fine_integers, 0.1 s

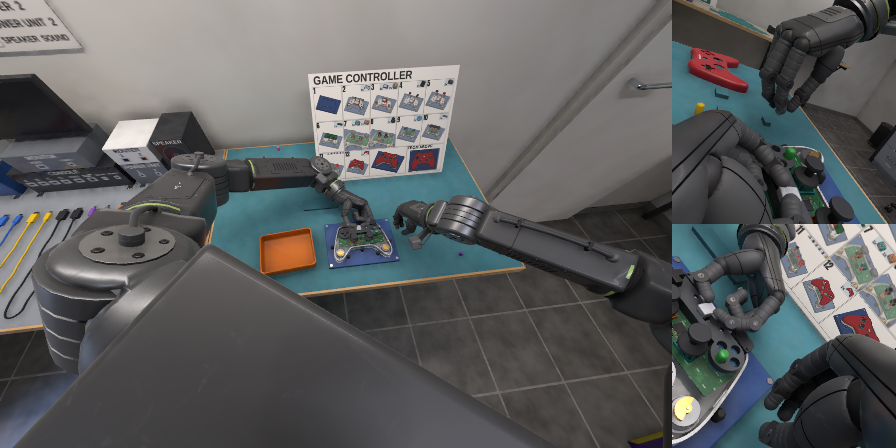R 453 24 62, 0 0 -100, 63 78 0, 8, tips 13 29 105, 20 49 105, 6 50 105, -8 34 55, -18 33 50. L 413 124 39, -73 -55 -40, -60 80 -1, 3, tips 15 -27 91, 15 -47 93, 5 -37 56, -8 -35 50, -18 -33 46. Base. Head 29 59. Camera 114 34 567, 45 25 -86, 48 -88 0
45340,2389,6198,10517,29584,32,794,1288,2889,10477,2005,4925,10536,568,4961,10531,-836,3358,5536,-1817,3280,5007,41292,12379,3853,6235,-19103,4204,269,1484,-2675,9057,1530,-4699,9257,544,-3708,5634,-812,-3477,5017,-1756,-3347,4582,0,0,0,5023,10235

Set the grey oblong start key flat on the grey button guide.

45352,2411,6189,10517,29586,30,735,1282,2899,10476,2004,4930,10536,567,4967,10529,-837,3357,5542,-1798,3283,5018,41309,12389,3931,6239,-19090,4197,0,1539,-3113,8937,1590,-4213,9036,544,-3709,5626,-819,-3492,4984,-1755,-3427,4485,16,-6,-4,5019,10235
